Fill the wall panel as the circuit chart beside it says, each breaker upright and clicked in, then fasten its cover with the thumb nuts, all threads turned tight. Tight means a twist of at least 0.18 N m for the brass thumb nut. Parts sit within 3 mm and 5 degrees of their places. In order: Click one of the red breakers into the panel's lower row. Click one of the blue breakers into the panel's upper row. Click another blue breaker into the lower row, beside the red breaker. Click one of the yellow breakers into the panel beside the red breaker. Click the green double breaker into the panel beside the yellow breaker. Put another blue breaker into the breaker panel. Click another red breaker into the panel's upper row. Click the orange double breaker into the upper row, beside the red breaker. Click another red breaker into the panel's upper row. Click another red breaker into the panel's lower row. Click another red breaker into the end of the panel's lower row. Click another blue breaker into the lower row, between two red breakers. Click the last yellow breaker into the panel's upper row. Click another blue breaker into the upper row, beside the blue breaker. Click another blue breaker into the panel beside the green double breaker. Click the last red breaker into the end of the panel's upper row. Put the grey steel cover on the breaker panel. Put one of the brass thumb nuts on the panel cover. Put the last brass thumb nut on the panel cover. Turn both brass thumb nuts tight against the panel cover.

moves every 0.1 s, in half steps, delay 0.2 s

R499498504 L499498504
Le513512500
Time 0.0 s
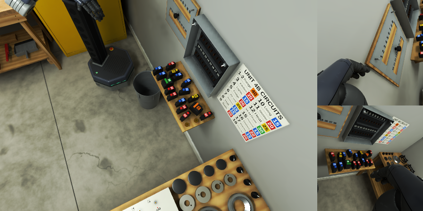C567 R427650434500600500593500464096t515488623i521606624m504606625r487607622l472604602e344649446 L492643537500600500407500536096t515512623i521394624m504394625r487393622l472396602e416644539

Le528524501
Le537536502
L499500503e537532504
Le520518504
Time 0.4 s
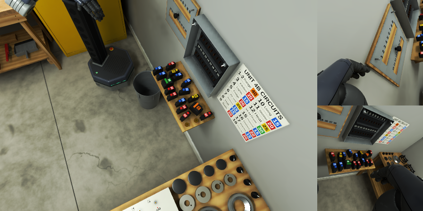C567 R427650434500600500593500464096t515488623i521606624m504606625r487607622l472604602e345649446 L492643537500600500407500536096t515512623i521394624m504394625r487393622l472396602e419647539

R497498503 L498500505
hold
hold
hold
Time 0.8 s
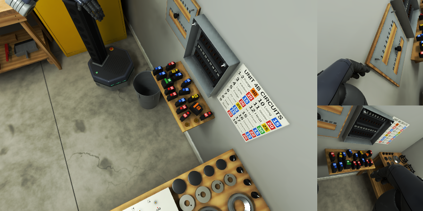C567 R427650434500600500593500464096t515488623i521606624m504606625r487607622l472604602e345649446 L492643537500600500407500536096t515512623i521394624m504394625r487393622l472396602e424651540

hold
B500498501
B501495503
B502491504
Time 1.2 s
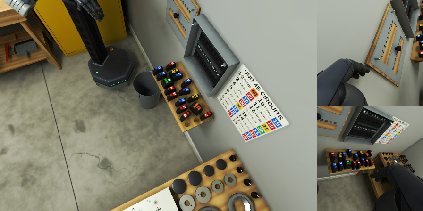C567 R427650434500600500593500464096t515488623i521606624m504606625r487607622l472604602e345649446 L492643537500600500407500536096t515512623i521394624m504394625r487393622l472396602e424651539

B502488506
B502484507
B503481509
B504478511
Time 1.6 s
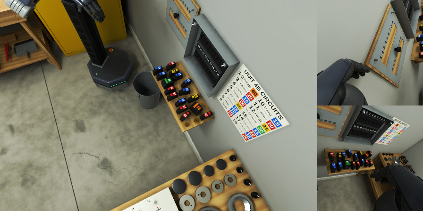C567 R429650430500600500594500465096t515488623i521606624m504606625r487607622l472604602e345649443 L492643535500600500406500534096t515512623i521394624m504394625r487393622l472396602e423651537

B504475512
B504472514
B505469515
B506465517
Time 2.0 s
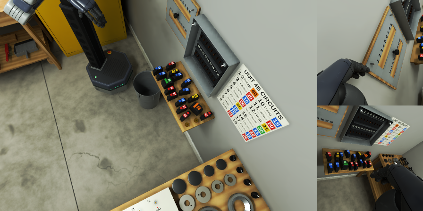C567 R431650422500600500595500469096t515488623i521606624m504606625r487607622l472604602e348649432 L491643529500600500405500531096t515512623i521394624m504394625r487393622l472396602e422651529

B506463518
B507460519
B507458520
B508455522
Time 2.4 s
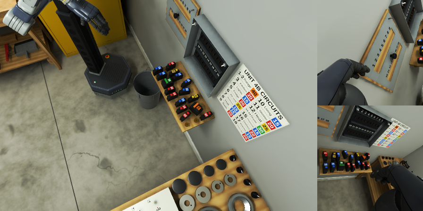C567 R436650410500600500596500474096t515488623i521606624m504606625r487607622l472604602e352649416 L490643519500600500403500526096t515512623i521394624m504394625r487393622l472396602e421651516

B508453523
B509451524
B509449525
B509447526
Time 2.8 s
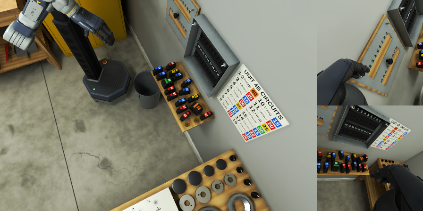C567 R443650394500600500598500480096t515488623i521606624m504606625r487607622l472604602e359649395 L490643507500600500402500519096t515512623i521394624m504394625r487393622l472396602e421651500

B509446526
B510444527
B511443528
B511442529
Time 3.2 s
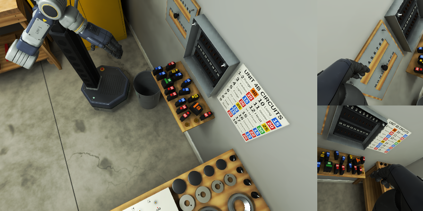C567 R453650376500600500599500488096t515488623i521606624m504606625r487607622l472604602e368649371 L490643493500600500401500512096t515512623i521394624m504394625r487393622l472396602e423651481

B510441529
B510440529
B511439529
B511439529
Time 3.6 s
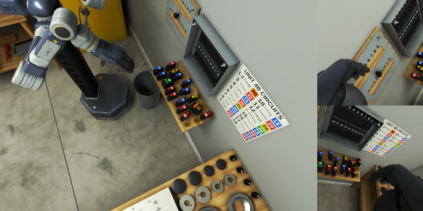C567 R466650358500600500600500497096t515488623i521606624m504606625r487607622l472604602e382649346 L492643478500600500400500503096t515512623i521394624m504394625r487393622l472396602e426651460

B511439530
B511439530
B511439530
B511439529
